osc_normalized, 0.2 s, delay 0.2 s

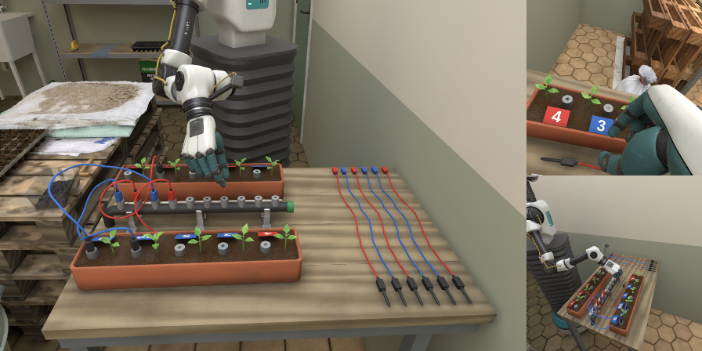R 538 -403 168, 28 25 -93, 73 -68 3, 9, tips 15 30 125, 15 64 126, 6 44 74, -10 41 66, -21 39 60. Base. Camera 1122 -704 586, -69 48 -53, 57 82 1

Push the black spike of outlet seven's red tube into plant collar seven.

[0.017, 0.019, -0.238, 0.062, -0.053, 0.043, 0.80, 0.000, 0.000, 0.000, 0.000, 0.000, 0.000, 0.000, 0.000, 0.000, 0.000, 0.000, 0.000, 0.000, 0.000, 0.000, 0.000, 0.000, 0.000]
